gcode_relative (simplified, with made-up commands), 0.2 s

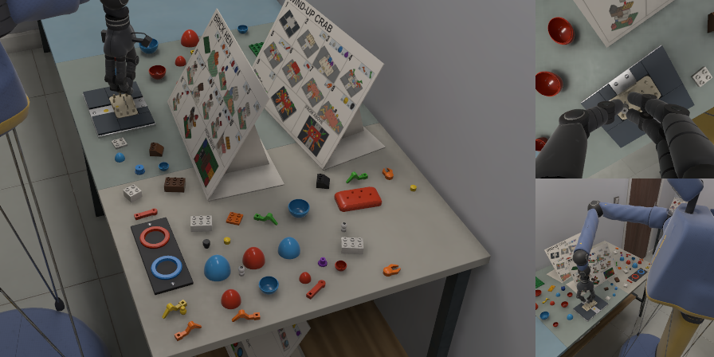R 562 75 868, -1 -1 -100, -90 -44 2, 5, tips 0 -14 176, 15 14 178, -15 13 178. Base. Camera -406 -1341 1999, 55 51 -66, 68 -73 1

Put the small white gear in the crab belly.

G91 G1 X0.2 Y1.3 Z-4.2 A0.0 B0.0 C0.0 S2.7
